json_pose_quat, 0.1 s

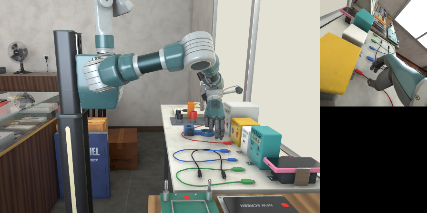R 512 -102 42, 3 -1 -100, -22 -98 0, 27, tips 15 26 124, 24 68 125, 6 67 125, -10 41 66, -21 40 59. Base. Camera 233 -970 358, 5 97 -22, 100 -5 1
{"arm": {"position": [0.512, -0.102, 0.042], "rotation": [0.002, 0.994, -0.108, 0.016], "gripper": 0.027, "thumb": [0.015, 0.026, 0.124], "index": [0.024, 0.068, 0.125], "middle": [0.006, 0.067, 0.125], "ring": [-0.010, 0.041, 0.066], "little": [-0.021, 0.040, 0.059]}, "base": [0.000, 0.000, 0.000]}

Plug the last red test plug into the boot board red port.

{"arm": {"position": [0.522, -0.104, 0.039], "rotation": [-0.002, 0.993, -0.113, 0.017], "gripper": 0.026, "thumb": [0.015, 0.026, 0.125], "middle": [0.006, 0.068, 0.125], "ring": [-0.010, 0.041, 0.065]}, "base": [0.000, 0.000, 0.001]}
